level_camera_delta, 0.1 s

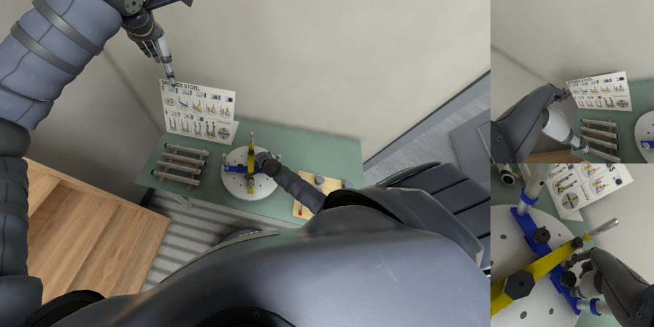R 86 749 381, 16 98 6, -35 0 94, 10, tips -4 29 125, 33 63 126, 7 45 70, -10 42 62, -21 41 56. L -211 280 447, 0 100 0, 34 0 -94, 96, tips 15 12 123, 21 -106 124, 4 -106 125, -13 -107 122, -28 -104 102. Base. Head -20 62. Camera 819, 0 88 47, 100 0 0

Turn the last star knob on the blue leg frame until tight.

R500500500500500500490t513517498i490483494m500500499r500500500l500500500 L500500500 B500500500 E501500
